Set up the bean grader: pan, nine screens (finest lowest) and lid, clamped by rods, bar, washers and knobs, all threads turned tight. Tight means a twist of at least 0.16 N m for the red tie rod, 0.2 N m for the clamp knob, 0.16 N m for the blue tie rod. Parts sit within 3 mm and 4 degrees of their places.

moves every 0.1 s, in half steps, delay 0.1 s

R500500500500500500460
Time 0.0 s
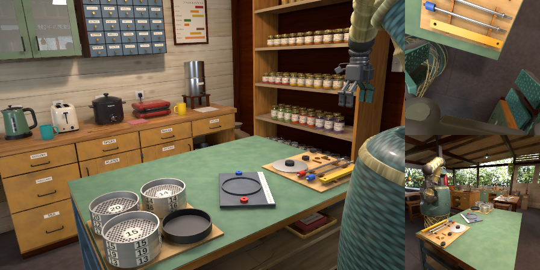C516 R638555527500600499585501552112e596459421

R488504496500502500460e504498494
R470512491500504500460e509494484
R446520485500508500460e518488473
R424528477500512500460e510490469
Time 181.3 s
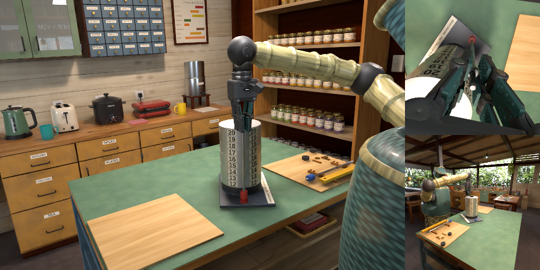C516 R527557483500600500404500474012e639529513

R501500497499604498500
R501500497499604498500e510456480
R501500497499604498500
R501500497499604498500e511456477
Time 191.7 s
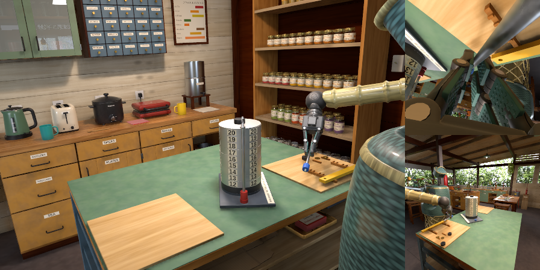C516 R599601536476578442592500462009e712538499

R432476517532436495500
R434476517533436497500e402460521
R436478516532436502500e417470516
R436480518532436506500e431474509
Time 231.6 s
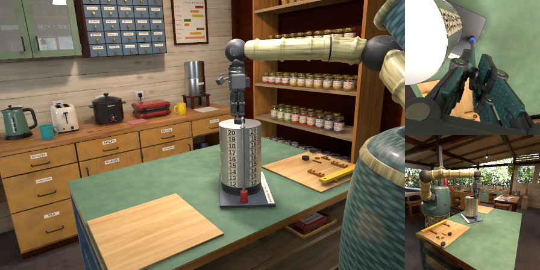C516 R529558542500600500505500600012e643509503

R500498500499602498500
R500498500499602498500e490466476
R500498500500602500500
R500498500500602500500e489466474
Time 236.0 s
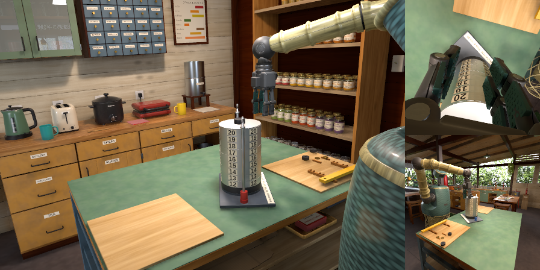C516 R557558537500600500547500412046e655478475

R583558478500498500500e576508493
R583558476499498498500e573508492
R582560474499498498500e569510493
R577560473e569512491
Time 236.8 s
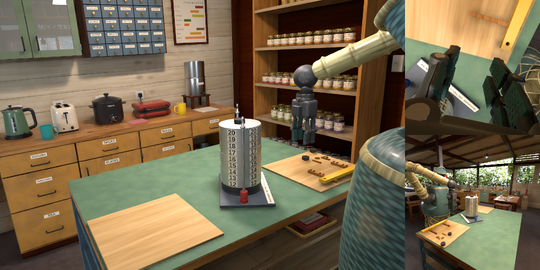C516 R592586525500600500550501413046e688483471

R574560464497498499500e561520487
R569562461e558522490
R563566463e552522491
R550560472e534518495
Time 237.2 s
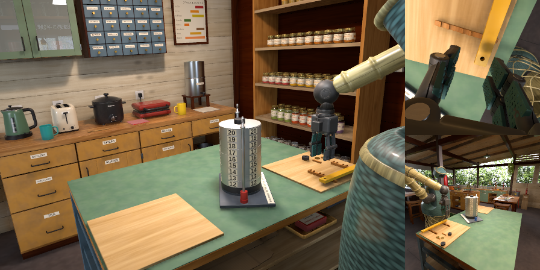C516 R608600517499600500551500414046e702487468

R526550485e513512506
R509534495e497506510
R501516497e496502506
Re498500501
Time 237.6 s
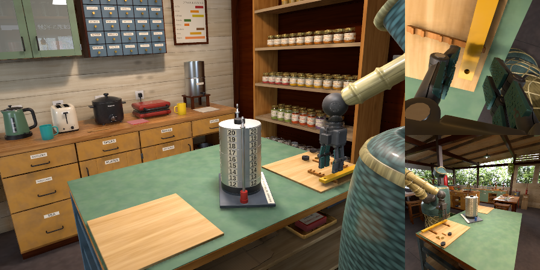C516 R613610514500600499551500414046e706490469

hold
hold
R498500501
hold
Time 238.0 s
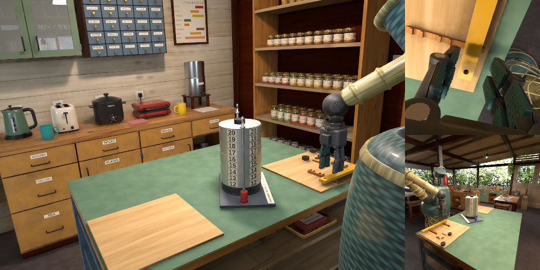C516 R613609514500600500551500414046e706490469

R508498506
R522498516502498499500
R541500528e538520493
R561500542e554532492
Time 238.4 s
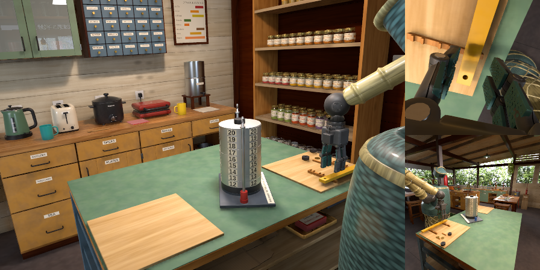C516 R617609517500600500552500414046e708491468

R567502547e554532490
R561502542500498500500
R544514529
R522530516
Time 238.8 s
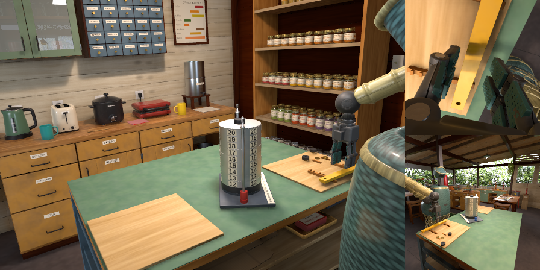C516 R631610526499600500552500415046e719498466

R506540506e495512516
R501542502e492512520
R500530500e492506513
R499512498e496502506
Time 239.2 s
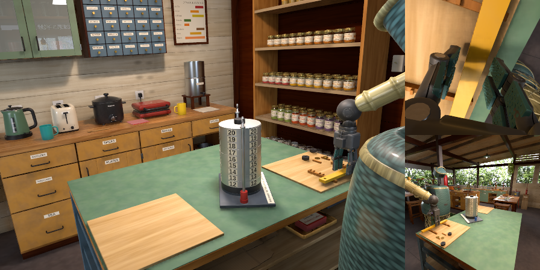C516 R633619527500600500552500415046e720501469

hold
hold
R500500500500500500469
hold
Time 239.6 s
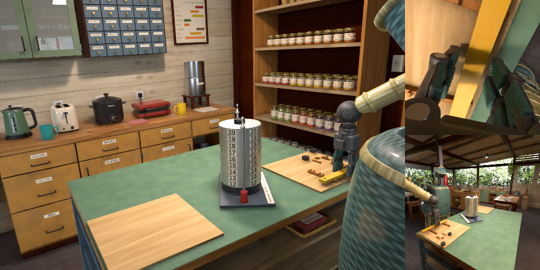C516 R633620527500600500552500415046e719501470

hold
hold
hold
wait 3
R497476499
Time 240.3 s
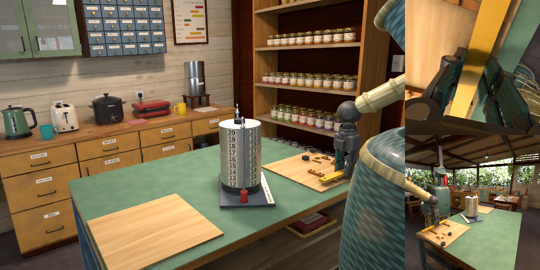C516 R633620527500600500552500415028e719502470

R495454498e506486481
R477432495502494499500e500482481
R459418491500488500500e485474486
R439418489499484498500e468468494
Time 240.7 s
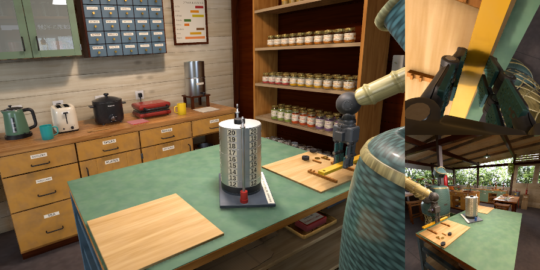C516 R630609527500600501555501416028e720499467

R426426488500482500500e459470504
R421430485500480500500e455470505
R423430484500478500500e455472505
R423430484498478501500e453474506
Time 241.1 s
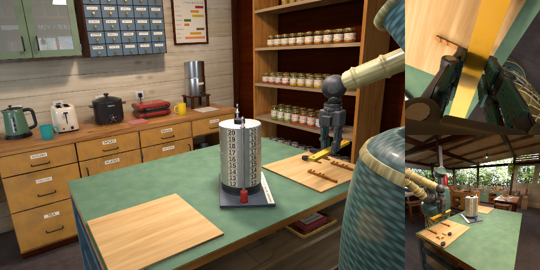C516 R614592524501600501566500425028e711492466

R421430485499478503500e451474506
R420434488501478502500e448474508
R417436486500478500500e444476509
R417436486500478500500e442478510
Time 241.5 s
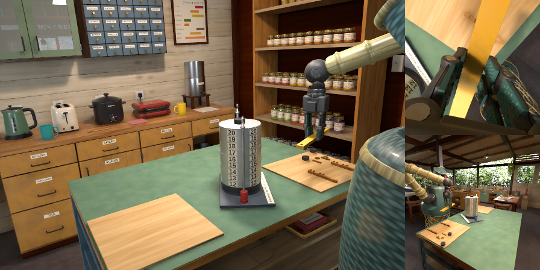C516 R597578521500600500578500438028e700486468

R415436487501478502500e442480510
R415440487501478502500e440482510
R415442487500478500500e437482509
R413444486500478500500e433484508
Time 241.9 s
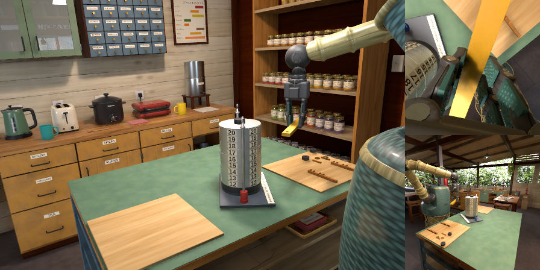C516 R578564518500600500588500452028e686481470

R411444486500476500500e431486509
R411444486500476500500e429488510
R411446488501476502500e429490508
R409450489499476503500e427494508
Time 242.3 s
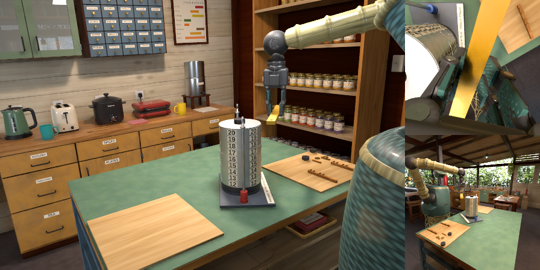C516 R559552516501600500595499468028e671478472

R409452489500476500500e422496508
R409454489500478500500e422498506
R411458488501478502500e424500505
R425470490501480502500e434504506
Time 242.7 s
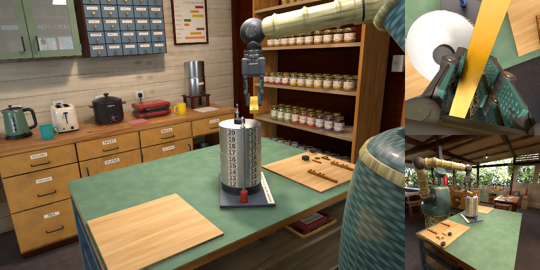C516 R539541513501600500599499486028e653477474

R442490492501486502500e449506507
R469514496500492500500e473508507
R487528498500496500500e491508510
R497520499
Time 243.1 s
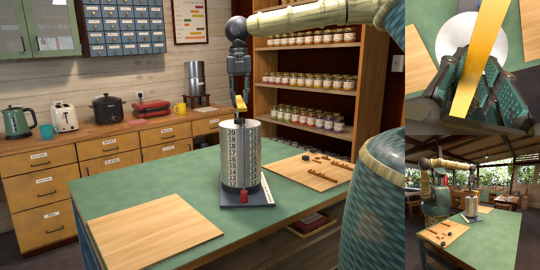C516 R528541512501600500600499496028e642478475

hold
hold
hold
hold
R500500500504500501500
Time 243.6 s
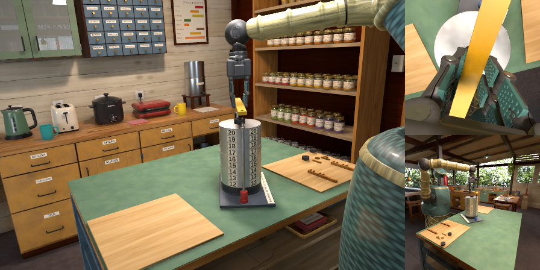C516 R528543512500600500600500496028e642478476

R499504498515502499500
R501506496517504500500
R501506496511502501500
R500510500
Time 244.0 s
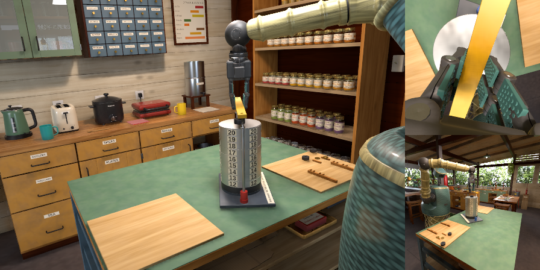C516 R528544512500600507600500495028e642476473

R499510503
R498508501
R499508498
R499510498
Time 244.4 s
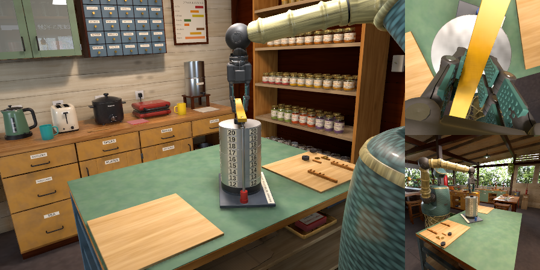C516 R528546512500600509600500495028e642476473

R500510500
R500510500
R499510498
R499508498
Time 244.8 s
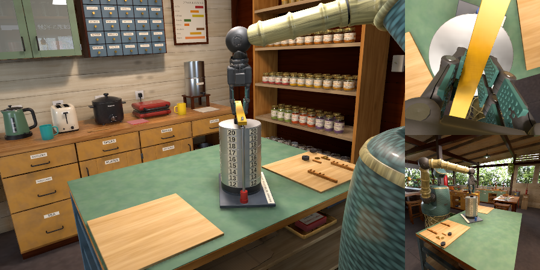C516 R528549512500600509600500495028e642476473

R498508501
R498510501e500506506
R500510500e500506506
R500512500e501502502
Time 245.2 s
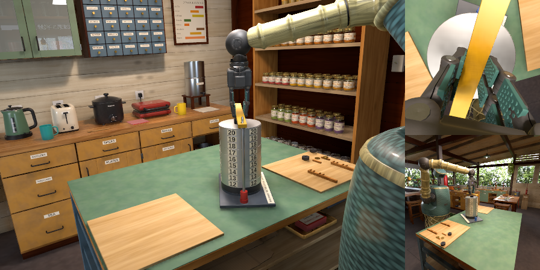C516 R528551512500600509600500495028e642477474

R499512498504502501500e499498498
R499508498
R499504498
hold
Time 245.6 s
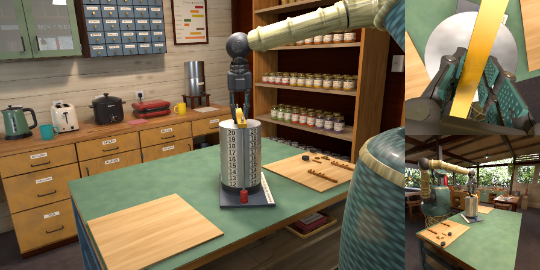C516 R528553512500600509600500495028e642477475

R500498500500500500500
hold
hold
R499498498500502500500
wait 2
